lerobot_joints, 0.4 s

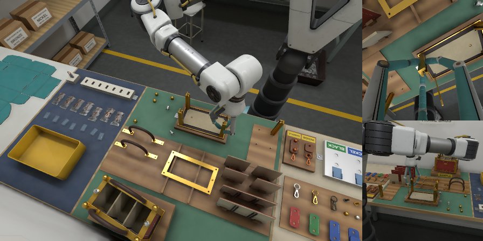R joints 74 49 -86 117 -104 88 29, 390 -138 80, -1 -1 -100, -78 -63 1, 15, tips 0 -14 199, 12 6 198, -13 7 198. Torso joints 393. Base. Camera 773 -84 740, -44 -28 -86, -49 87 -4
{"j1.pos": 73.8, "j2.pos": 49.3, "j3.pos": -85.9, "j4.pos": 117.5, "j5.pos": -104.3, "j6.pos": 88.0, "j7.pos": 29.1, "grip.pos": 8, "thumb_x.pos": 0.0, "thumb_y.pos": -13.5, "thumb_z.pos": 198.5, "index_x.pos": 11.5, "index_y.pos": 6.2, "index_z.pos": 198.5, "middle_x.pos": -12.7, "middle_y.pos": 7.2, "middle_z.pos": 198.2, "t1.pos": 392.9, "forward.pos": 0.0, "left.pos": 0.0, "turn_left.pos": 0.0}

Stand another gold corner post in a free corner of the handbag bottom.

{"j1.pos": 73.5, "j2.pos": 49.2, "j3.pos": -86.1, "j4.pos": 117.2, "j5.pos": -104.6, "j6.pos": 87.7, "j7.pos": 29.0, "grip.pos": 0, "thumb_x.pos": -1.0, "thumb_y.pos": -7.5, "thumb_z.pos": 196.5, "index_x.pos": 5.5, "index_y.pos": 4.2, "index_z.pos": 196.5, "middle_x.pos": -3.3, "middle_y.pos": -0.1, "middle_z.pos": 194.4, "t1.pos": 392.9, "forward.pos": 0.0, "left.pos": 0.1, "turn_left.pos": 0.0}
